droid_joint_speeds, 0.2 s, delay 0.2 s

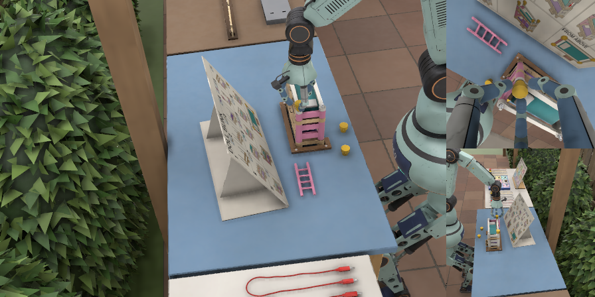R joints 11 -1 123 3 47 71, 336 -64 187, 0 0 -100, 12 -99 0, 31, tips 0 -24 146, 22 10 147, -19 12 147. Torso joints 196. Base. Camera 548 1048 1164, 1 -70 -71, -99 8 -10

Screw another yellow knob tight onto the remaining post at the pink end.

[0.01, -0.11, -0.12, -0.01, 0.23, 0.01, 0.71, 0.000, 0.000, 0.000, 0.000, 0.000, 0.000, 0.000, 0.000, 0.000, 0.000, 0.000, 0.000, 0.00]
